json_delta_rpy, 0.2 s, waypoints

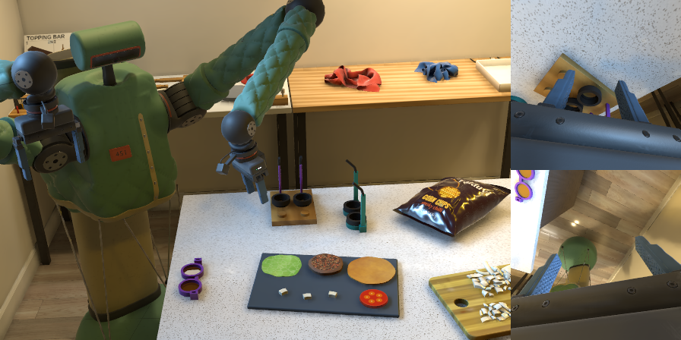R 634 -407 325, 0 0 -100, 0 -100 0, 110. L 657 107 73, 3 20 -98, -99 11 0, 61. Base. Camera 1962 -821 936, -73 52 -44, 60 80 -6

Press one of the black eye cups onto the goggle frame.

{"right": {"position": {"x": 0.0, "y": 2.0, "z": 0.7}, "rotation": {"roll": -0.1, "pitch": 0.0, "yaw": 0.0}}, "left": {"position": {"x": 0.4, "y": 46.2, "z": -5.2}, "rotation": {"roll": 0.5, "pitch": 0.1, "yaw": 0.0}}, "base": {"forward": 0.0, "left": -0.1, "turn_left": 0.0}}
